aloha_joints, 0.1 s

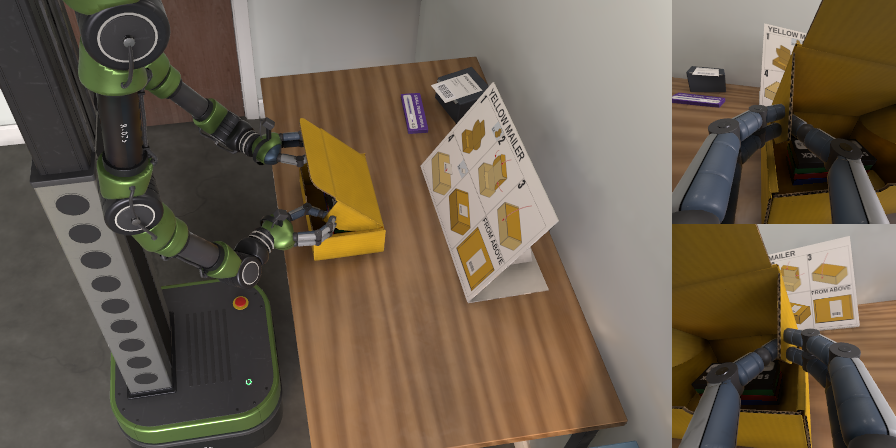R joints -11 -16 51 137 -64 -62, 390 -99 126, 99 15 -3, 15 -99 -8, 0, tips 0 -8 144, 12 7 144, -12 8 146. L joints 2 -15 51 123 -70 -57, 394 115 128, 98 -18 -3, -17 -98 8, 0, tips 0 8 144, 12 -6 144, -12 -8 146. Torso joints 838. Base. Camera 230 -1137 1445, 10 61 -79, 99 -16 0
[0.030, -0.268, 0.892, 2.155, -1.225, -0.986, 0.00, 0.000, 0.008, 0.144, 0.012, -0.006, 0.144, -0.012, -0.008, 0.146, -0.184, -0.273, 0.888, 2.391, -1.124, -1.087, 0.00, 0.000, -0.008, 0.144, 0.012, 0.007, 0.144, -0.012, 0.008, 0.146, 0.838, 0.000, 0.000, 0.000]

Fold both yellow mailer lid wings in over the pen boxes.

[0.088, -0.194, 0.728, 2.106, -1.327, -1.057, 0.00, 0.000, -0.008, 0.135, 0.012, 0.005, 0.140, -0.012, 0.007, 0.139, -0.133, -0.199, 0.722, 2.345, -1.239, -1.151, 0.00, 0.000, 0.009, 0.135, 0.012, -0.005, 0.139, -0.012, -0.007, 0.139, 0.838, 0.000, 0.000, 0.000]
